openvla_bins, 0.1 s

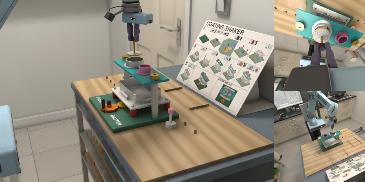R -17 -189 1102, 3 92 38, 80 21 -56, 14. Camera 1367, -2 -93 -38

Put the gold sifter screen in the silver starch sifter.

129 133 129 127 126 129 0
